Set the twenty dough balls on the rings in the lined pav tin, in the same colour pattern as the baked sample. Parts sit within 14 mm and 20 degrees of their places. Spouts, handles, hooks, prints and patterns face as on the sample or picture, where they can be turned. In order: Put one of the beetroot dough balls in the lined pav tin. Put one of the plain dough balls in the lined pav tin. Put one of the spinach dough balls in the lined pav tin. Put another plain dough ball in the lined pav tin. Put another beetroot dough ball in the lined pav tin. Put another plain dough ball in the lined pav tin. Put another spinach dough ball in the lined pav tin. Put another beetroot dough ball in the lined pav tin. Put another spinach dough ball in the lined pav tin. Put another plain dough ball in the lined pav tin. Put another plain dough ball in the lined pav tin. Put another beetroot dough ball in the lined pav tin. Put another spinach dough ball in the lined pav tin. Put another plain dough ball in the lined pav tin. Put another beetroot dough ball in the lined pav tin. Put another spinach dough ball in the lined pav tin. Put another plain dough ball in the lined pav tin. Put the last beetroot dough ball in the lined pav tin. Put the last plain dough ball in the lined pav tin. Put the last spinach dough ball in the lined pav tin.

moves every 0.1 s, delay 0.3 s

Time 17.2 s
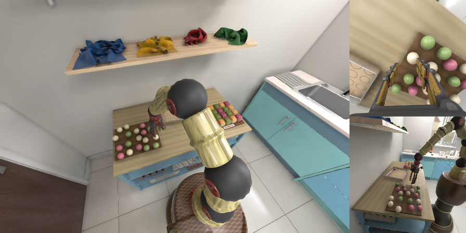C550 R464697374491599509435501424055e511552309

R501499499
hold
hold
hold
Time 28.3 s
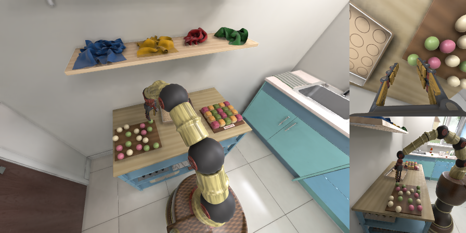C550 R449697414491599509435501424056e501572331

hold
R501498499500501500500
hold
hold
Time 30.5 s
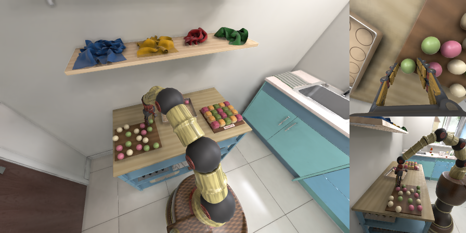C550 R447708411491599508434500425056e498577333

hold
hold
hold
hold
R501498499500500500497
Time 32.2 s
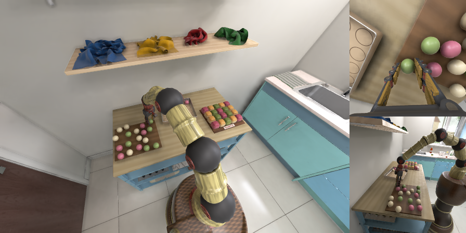C550 R447708411491599508434500425043e498577333

R513471510
R524477523500499501500
R535487534
R540495540
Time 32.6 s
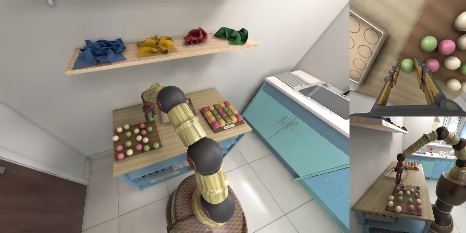C550 R449700413491599508434500425042e500574332

R540497540501499500500
R539498538501499500500
R539497538
R540498538501500501500
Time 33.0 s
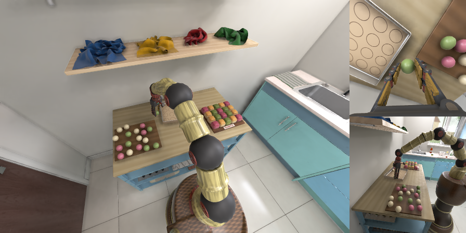C550 R463695428490599508435499424042e507575337

R540498539
R540499539501499500500
R539499539501499500500
R539501538
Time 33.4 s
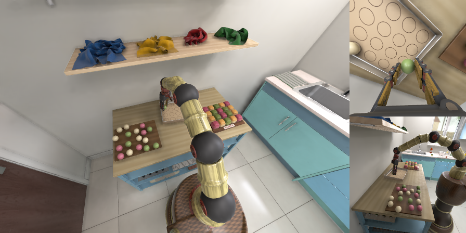C550 R479695445489599508436499423042e515582346

R538503537502500500500
R532507530
R523509521501499500500
R511507510
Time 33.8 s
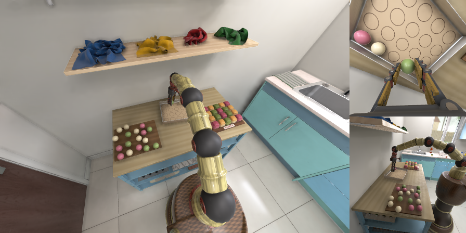C550 R496696462489599508437499423042e523594356

R503504502501500500500
hold
R500498497
hold
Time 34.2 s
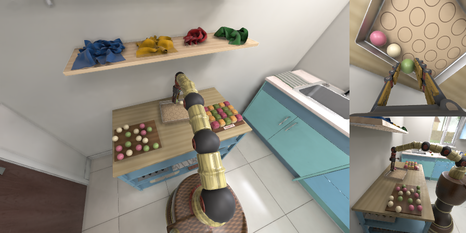C551 R504700470488599508437499422042e528608362

hold
R500507498
R499515496
R499519495
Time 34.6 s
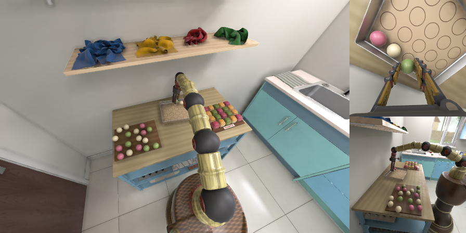C550 R504700471489599509437500422042e528607363

R500517497
R501513498
R501507498500500500508
hold
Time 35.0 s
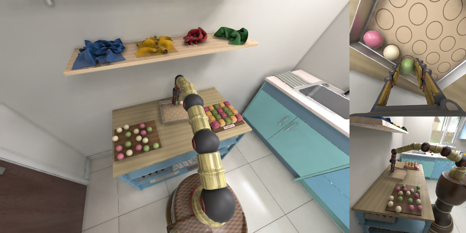C550 R504707470489599509437500422042e528610363

hold
hold
hold
hold
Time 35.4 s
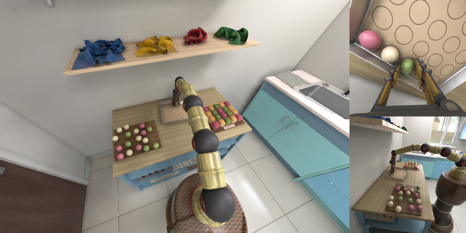C550 R504710470489599509437500422045e528612364

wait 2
R500490498
R500481497
R498471494
R495467488500500500505
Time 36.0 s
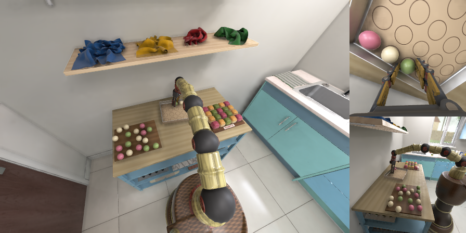C550 R504710470489599509437500422050e528612364

R487472475
R479481461
R474490454
R473494453
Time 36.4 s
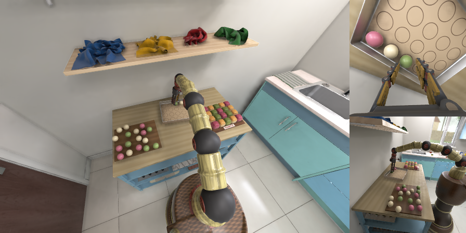C551 R503700468488599509437500422050e527603361

R474497454499499499500
R475498454
R474498454
R474498453
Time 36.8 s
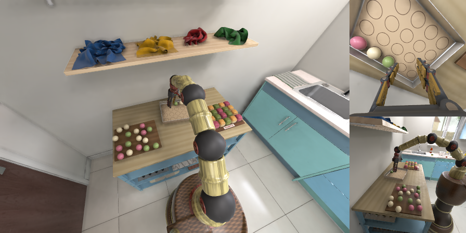C550 R492695451489599510437500422055e523584350

R475497454499499500500
R476498454
R475498454
R475498454
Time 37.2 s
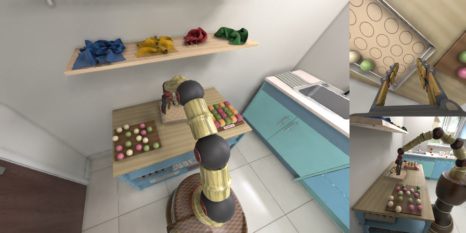C550 R481695431489599509438501422055e517572338

R475498454
R475498454499499500500
R475498454
R475498455
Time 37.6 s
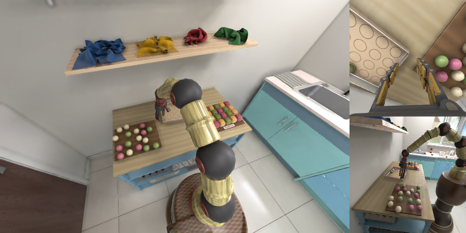C550 R470695411490599509438501421055e512564328

R476499454
R476499454499499500500
R475500454
R476501456
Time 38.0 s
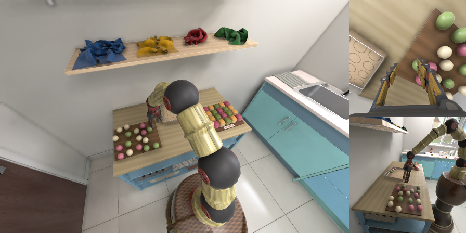C550 R458695391490599509439501421055e508558317

R480503463
R486503473
R493504484498500500500
R498502494
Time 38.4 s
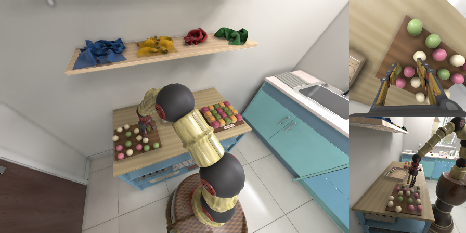C550 R447696371490599508440501420055e503555308

hold
hold
hold
R502507499
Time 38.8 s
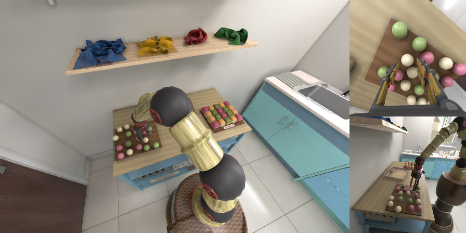C550 R443698364491599507440500420055e500555305

R502516500
R502521500
R501518500
R502513499
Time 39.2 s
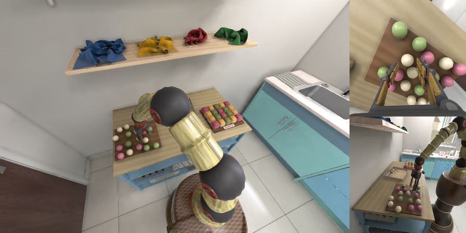C550 R443699364490599507440500420055e500556306

R501506499
hold
hold
R502498499500500500489
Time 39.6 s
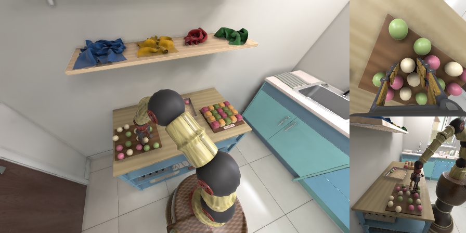C550 R443708364491599507440500420056e497560309

hold
hold
hold
hold
hold
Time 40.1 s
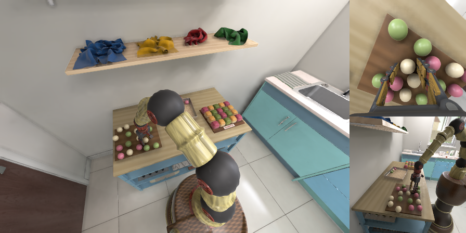C550 R443709364491599507440500420055e497561309

hold
R501498500501500500497
hold
hold
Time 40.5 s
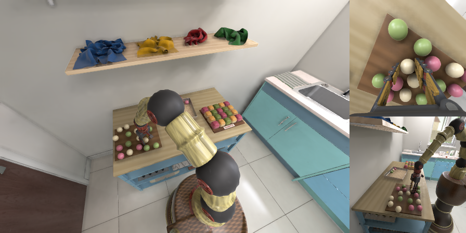C550 R443709364491599507440500420045e497561309

hold
hold
hold
hold
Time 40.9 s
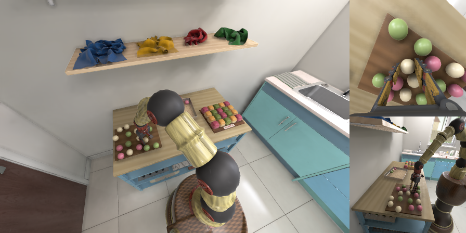C550 R443709364491599508440500420043e497561309

R501490499
R501481500
R503472504
R507470511
R513476527
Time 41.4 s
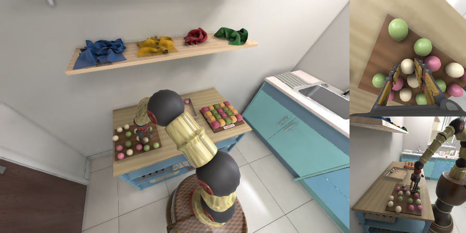C550 R443708364491599507440500420042e497560308

R519486542
R523494548499500501500
R523496549500501501500
R523497547
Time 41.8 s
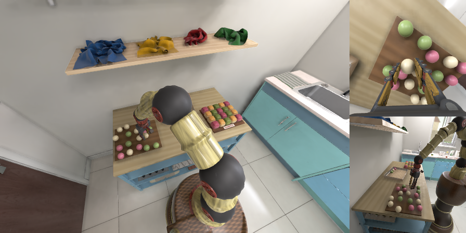C550 R445696371490599508440501420042e502555308

R522497547
R522498547
R523499547501501500500
R523498548
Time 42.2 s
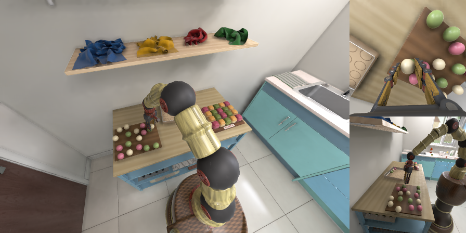C550 R455695391490599507439499421042e506560318

R523498547
R522498547
R523499547
R523498548502501500500
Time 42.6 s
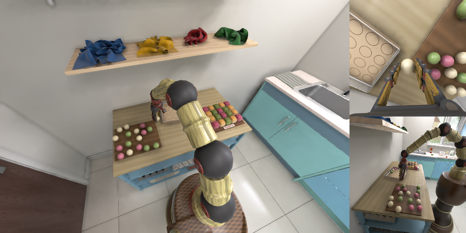C550 R464695413490599507439499421042e510567330

R523498548
R522498547501501501500
R523500547
R523502547
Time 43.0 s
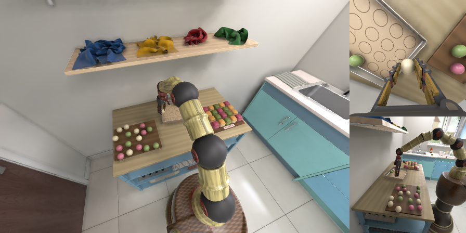C550 R473695431490599507438499421042e513577341

R522504545
R518506537
R513509526
R507507512502501500500
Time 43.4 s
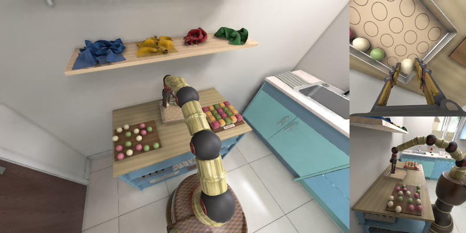C550 R483696455489599507438499422042e518592354

R502503502
hold
R500498498
hold
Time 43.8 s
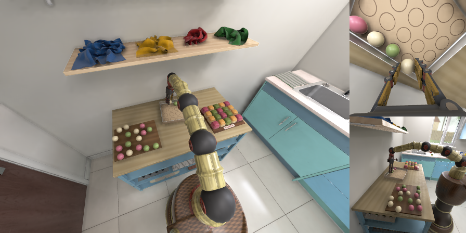C551 R489700467489599507437499422042e520607360

hold
R501506498
R501513498
R501519498
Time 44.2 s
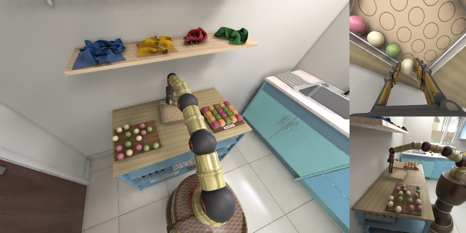C550 R489700467489599509437500422042e520607361

R500518498
R501513497
R501505498500500500509
hold
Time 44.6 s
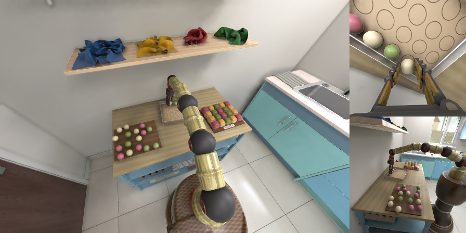C550 R489706468489599509437500422042e520611362

hold
hold
hold
hold
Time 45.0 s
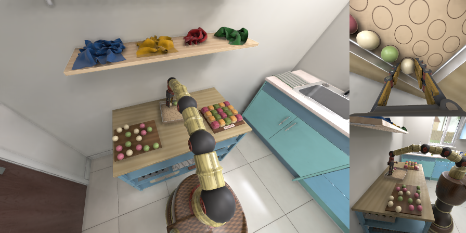C550 R489710467489599508437500422042e520613362

hold
hold
R501490498
R500481497
R498471494500497500500
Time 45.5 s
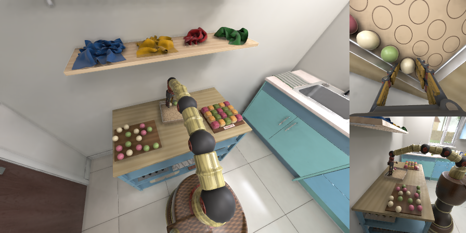C550 R489710467489599508437500422051e520613362

R493467489499494499505
R482472477499490498500
R471483464498486497500
R466491458498483496500
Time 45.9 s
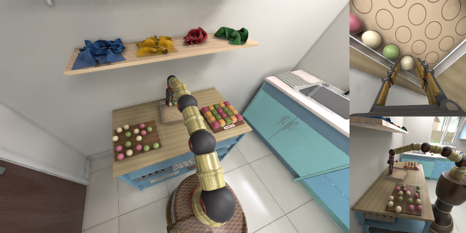C551 R488704466489599508438500421051e520608361

R466494458498483496500
R466497459498483496500
R467498459498483496500
R467498459498484496500
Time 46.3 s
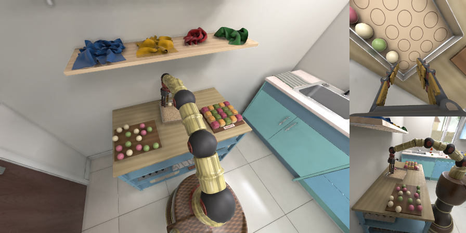C550 R477696454492600504455501411056e513595354

R467497459498484496500
R467498458498483496500
R467498458499483496500
R467498459500484496500
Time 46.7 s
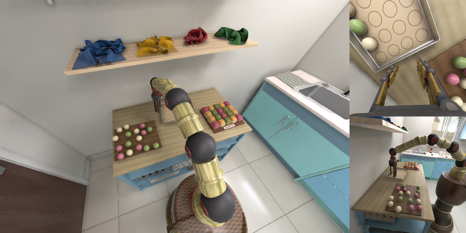C550 R462695436498600501479501402056e504587346

R467499459500484496500
R467499460500483496500
R468501460500484496500
R474503467500486497500
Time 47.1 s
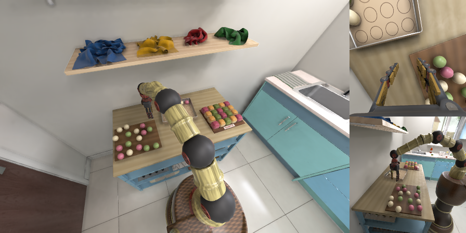C550 R447695418505600501504501400056e495581337

R481505475500490498500
R490503487500495499500
R497501495
R501500499
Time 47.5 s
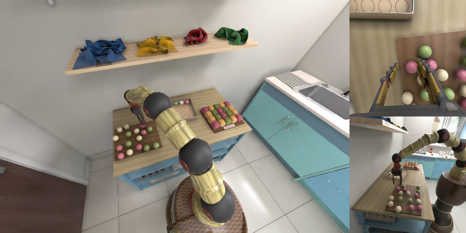C550 R433697402511599503528500404056e486579328

hold
hold
hold
hold
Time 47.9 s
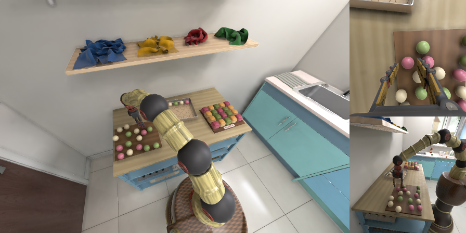C550 R430698399512599504532500405056e484579327

R502506499
R502514499
R502519499
R502518499
R502512499
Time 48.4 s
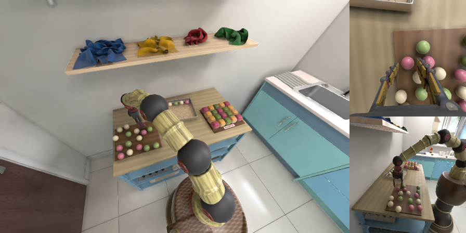C550 R430701399512599504532500405056e484580327

R501505499
R501500499
R502499499
R502498499500499500489
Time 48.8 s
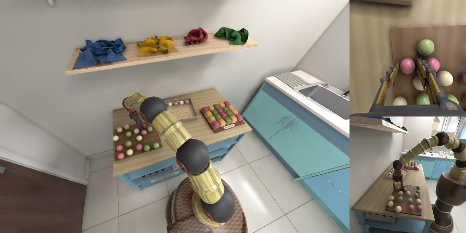C550 R430708399512599504532500405056e483584328

hold
hold
hold
hold
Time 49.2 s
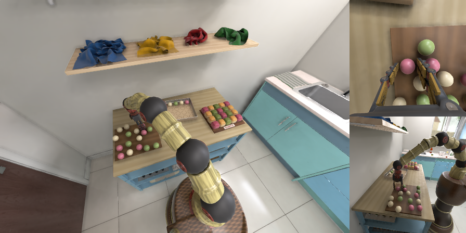C550 R431708399512599504533500406056e482584329

hold
R501498500500500500497
hold
hold
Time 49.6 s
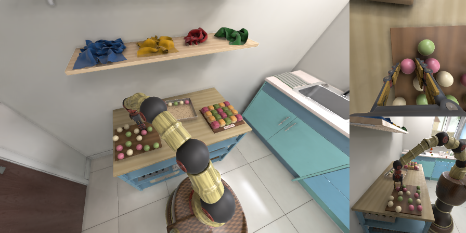C550 R430708399512599504533500406045e482584329

hold
hold
hold
hold
hold
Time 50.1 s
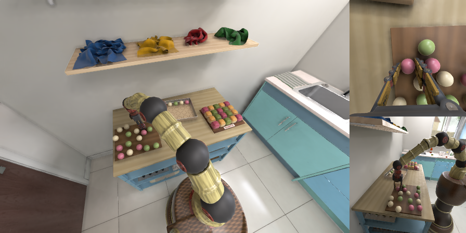C550 R430708399512599504533500406043e482585329

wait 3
R501490499
R502482500
R504473504500499500500
R509470510500497500500
R518476524501495499500
R526487536501493498500
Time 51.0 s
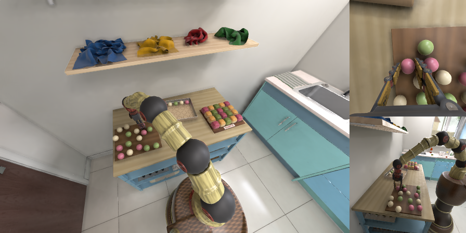C550 R431705399512599504533500406043e483583328

R530495542501491497500
R530496543501491497500
R530497542502491497500
R530497541502491498500
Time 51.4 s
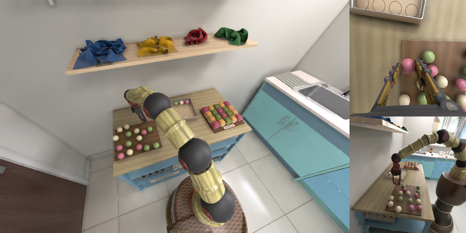C550 R437696409513599506540500408043e487581332

R530497541502491498500
R531498542503491498500
R531499542503491498500
R530499542502491498500
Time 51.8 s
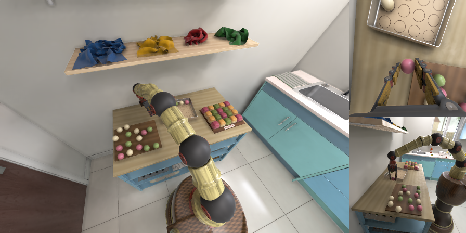C550 R450695428516598509552499415043e492587339

R530501542503491498500
R529503540503492498500
R524505533503493498500
R517507523502494499500
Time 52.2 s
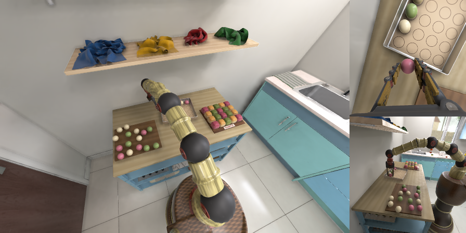C550 R462695447518598513563499423043e497596348

R510506511
R504502503
R502500499
R501499498501500500500
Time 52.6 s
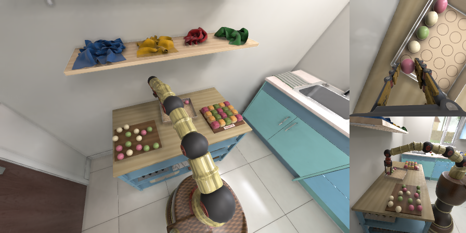C550 R472699462519597518571499430043e501607355

hold
hold
R502507498
R502515498
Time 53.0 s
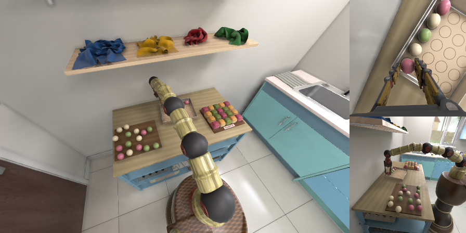C550 R473700463518596519572500430043e502608356

R503520498
R502517499
R502512498
R501506498500500500508
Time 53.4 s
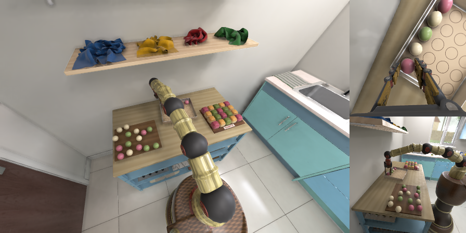C550 R473704463519596519572500430043e501610356

hold
hold
hold
hold
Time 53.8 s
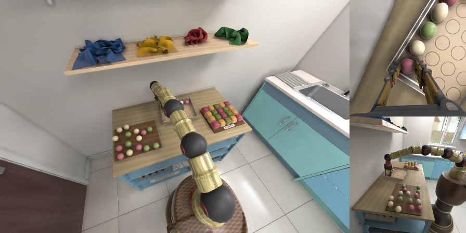C550 R473710463519596519572500430043e501614357

hold
hold
hold
hold
